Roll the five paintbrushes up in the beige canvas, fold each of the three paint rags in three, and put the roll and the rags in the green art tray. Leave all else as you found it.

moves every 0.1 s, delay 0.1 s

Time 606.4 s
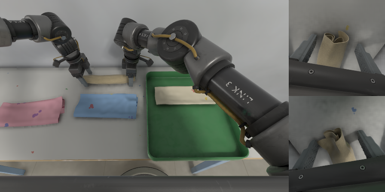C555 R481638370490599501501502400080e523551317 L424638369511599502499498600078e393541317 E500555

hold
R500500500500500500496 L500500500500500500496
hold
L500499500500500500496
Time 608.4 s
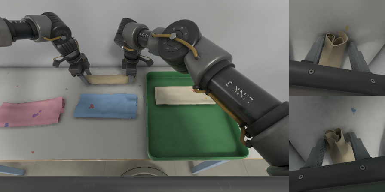C555 R481638370490599501501502400045e523551318 L424638369511599502499498600045e393541317 E500555

R500500500500500500496 L500500500500500500496
hold
R499500499500500501496 L500500500500500500496
hold
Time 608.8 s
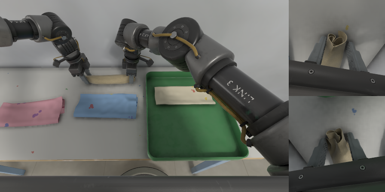C555 R481638370490599501501502400037e523550318 L424638369511599502499498600037e393541317 E500555

R500500500500500500497 L500500500500500500497
hold
L500500499
hold
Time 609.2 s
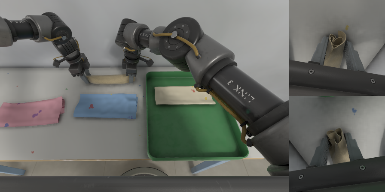C555 R481638370490599501501502400034e523550318 L424638369510599502499498600034e393541317 E500555

R500500500500500500496 L501499500500500500496
hold
R500500500500500500496 L500500500500500500496
hold
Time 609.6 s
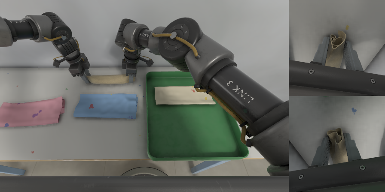C555 R481638370490599501501502400026e523550318 L424638369511599502499498600026e393541317 E500555

R500499500500500500496 L500500500500500500496
hold
hold
hold
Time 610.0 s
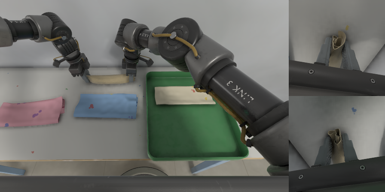C555 R481638370490599501501502400022e523550318 L424638369511599502499498600022e393541317 E500555

R501500500500500500496 L500500499500500500496
hold
R501500500500500500496 L500500500500500500496
hold
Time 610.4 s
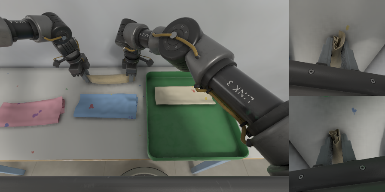C555 R481638370490599501501502400014e523550318 L424638369511599502499498600015e393541317 E500555

R500500499500500500496 L500500500500500500496
hold
R500500500
hold
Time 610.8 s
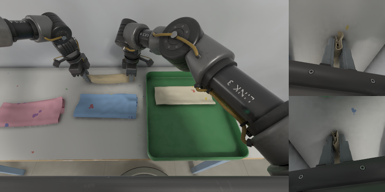C555 R481638370490599501501502400011e523550318 L424638369511599502499498600011e393541317 E500555

R500500500500500500497 L500500500500500500497
hold
R501500500500500500497 L499500500500500500497
hold
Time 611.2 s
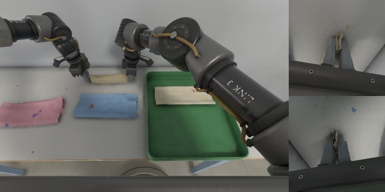C555 R481638370490599501501502400005e523550318 L424638369511599502499498600006e393541317 E500555

L499500500
hold
hold
R501500500500500500505 L499500500500500501500
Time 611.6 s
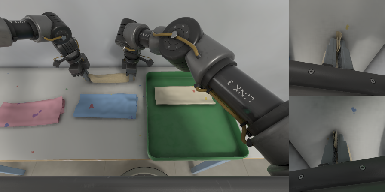C555 R481638370489599501501501400005e523550318 L424638369511599502499498600006e393541317 E500555

hold
hold
hold
hold
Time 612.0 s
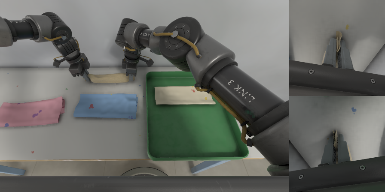C555 R481638370489599501501501400005e523550318 L424638369511599502499498600006e393541317 E500555

hold
hold
hold
hold
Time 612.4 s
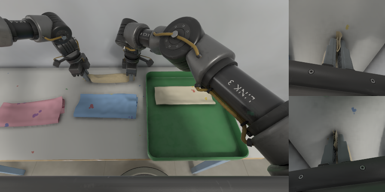C555 R481638370489599501501501400005e523550318 L424638369511599502499498600006e393541317 E500555

hold
hold
hold
hold
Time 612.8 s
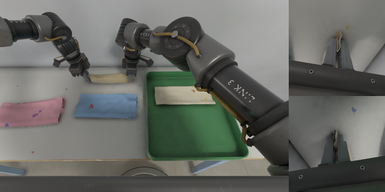C555 R481638370489599501501501400005e524550318 L424638369511599502499498600006e393541317 E500555

hold
hold
hold
hold
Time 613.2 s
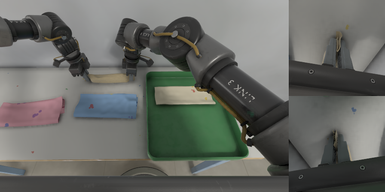C555 R481638370489599501501501400005e524550318 L424638369511599502499498600006e393541317 E500555

hold
hold
hold
R501497500 L499496499
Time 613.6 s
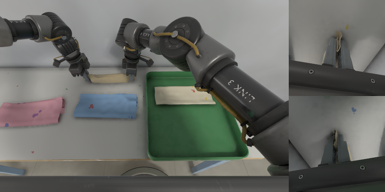C555 R481638370489599501501501400005e524550318 L424638369511599502499498600006e393541317 E500555

R501493500 L499493499
R501490499 L499490500
R500489499 L500490500500500500505
R500489499 L500489499
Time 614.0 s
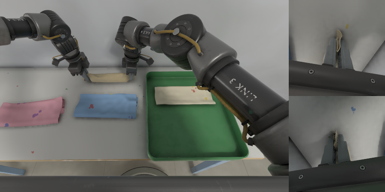C555 R481635370489599501501502400005e524547319 L424635369510599502499498600006e393539317 E500555

R501489499 L500488499
R501486497 L500485497
R501482495501500500500 L500482494
R501479492 L500480492e493484494
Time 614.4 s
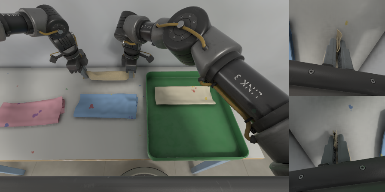C555 R481630369489599502501502400005e527542319 L424630368511599502499498600006e391536315 E500555

R500479491 L500479492e493482493
R500479492 L500479491501500500500
R500479492 L500479492
R501479492 L500479492
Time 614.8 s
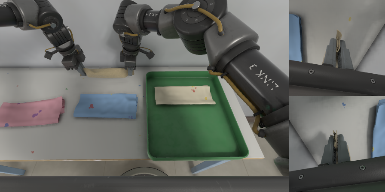C555 R481622366489599502501503400005e531535320 L424622365511599503499497600006e388529313 E500555

R501479492501500500500 L500479492
R501480492 L500479492
R501480493 L500481493500500501500
R500487495 L500487495
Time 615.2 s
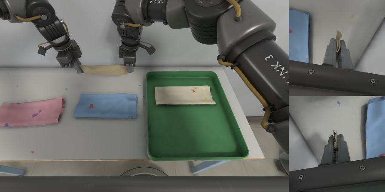C555 R481614363489599503501503400005e535529321 L424614362511599503498497600006e385525310 E500555

hold
R500500499
hold
hold
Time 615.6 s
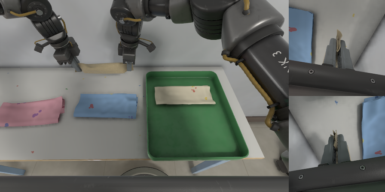C555 R481612362489599503501503400005e535528320 L424612361510599503498497600006e385524310 E500555

hold
R513499499 L513499499
R526499498 L525499498
R536499498 L535499498
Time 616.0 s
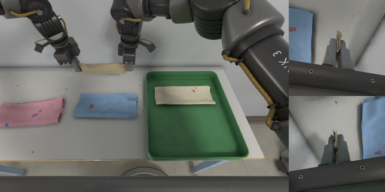C555 R484612362490599503501504400005e541527322 L427612361510599503498497600006e388524311 E500555

R537499497 L536498497
R535498497 L535498497
R533498497 L532499497e520497509
R532498497 L531499497e519497508
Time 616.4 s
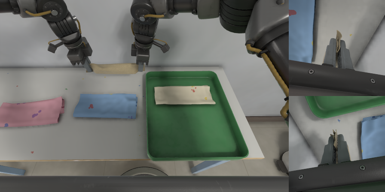C555 R495612361489599503501504400005e551525324 L439611361510599503499497600006e393524314 E500555

R533499497 L532499497e520497508
R534499498 L534499497
R535499498 L534499497
R534499497 L534498497
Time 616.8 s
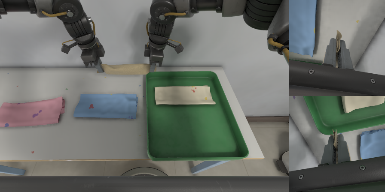C555 R510611361489599503501504400005e568524324 L453611360510599503498497600006e404524319 E500555

R534499497 L534498498
R534498497e529495495 L534499497
R534499497e528494494 L533499497
R534500499 L533500498
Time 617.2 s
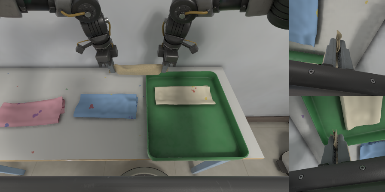C555 R522611360489599503501504400005e577523323 L465611359510599503498497600006e411524321 E500555

R535501500 L533501500
R535502501 L534503501
R535503501 L534503502
R535503501 L534502501e531500502
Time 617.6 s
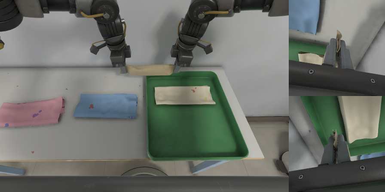C555 R536612360489599503501503400005e591523320 L480612359510599503498497600006e426526324 E500555

R534502501 L533502501
R534502501 L533502501
R534502501e521498491 L534502501
R535503501 L534502501
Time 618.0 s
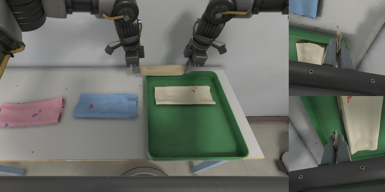C555 R548612360489599503501503400005e598523318 L491612359510599503498497600006e435526324 E500555

R534502501 L534503501
R534502501 L534503501
R534502501 L533502501
R535502501 L533502501
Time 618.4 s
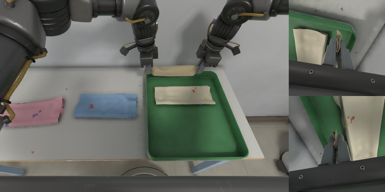C555 R563614361489599503501503400005e608524313 L506614360510599503498497600006e452529323 E500555

R533504501 L532504501
R521511501 L521511501
R509520502 L509519502
R500524503 L499525503
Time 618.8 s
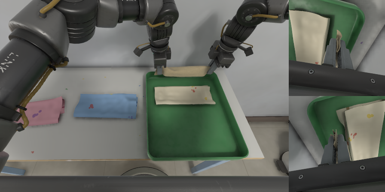C555 R573617361489599503501503400005e613527311 L517617361510599503499497600006e462533321 E500555

R498525503e495512506 L497526504
R499525503 L499526503
R501525502 L500525502
R501524506 L500524506
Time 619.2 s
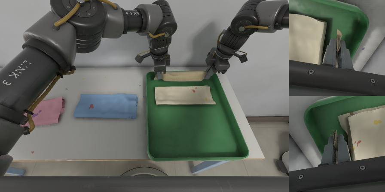C555 R574627363489599503501503400005e611532313 L517627362510599503498497600006e464540322 E500555

R500522509 L499522510
R499514508 L499514508
R500506503
hold
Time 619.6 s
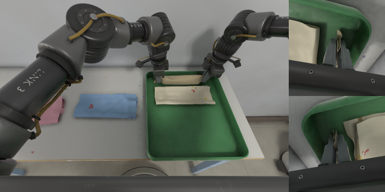C555 R573634365489599503501503400005e609536315 L517634364510599503499497600006e467545321 E500555

hold
hold
hold
R500500501 L499501500
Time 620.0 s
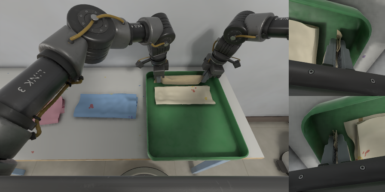C555 R574634365489599503501503400005e609536315 L517634364510599503499497600006e467545321 E500555

R500501501 L499502500
R500502500 L500503500
R500503500 L500503501
R500503501 L500502501
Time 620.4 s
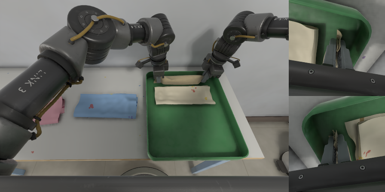C555 R574635366489599503501503400005e609537316 L517634365510599503498497600006e467546321 E500555

R500503501 L500502501
R500502501 L499503501
R500502501 L499503501
R501503501 L499503501
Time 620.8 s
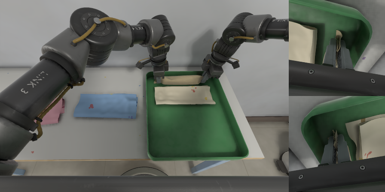C555 R573636366489599503501503400005e609538316 L517636365510599503498497600006e468547321 E500555

R501504501 L500503501
L500503501
R500499500 L500499500
hold
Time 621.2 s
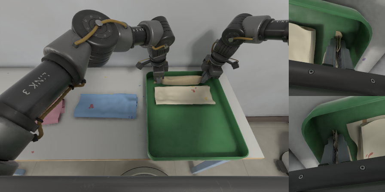C555 R574636366489599503501503400005e608538316 L517637365510599503499497600006e468548321 E500555

hold
L499500500
R500500500
hold
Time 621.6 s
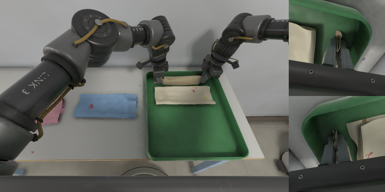C555 R573636366489599503501503400005e608538316 L517636365510599503499497600006e468547320 E500555

R500500500500500500510 L499500500500500500490
hold
R500500499500499499506 L499499500500500500510
L499499499500500500506
R500499499500500499505 L500499499500500500511
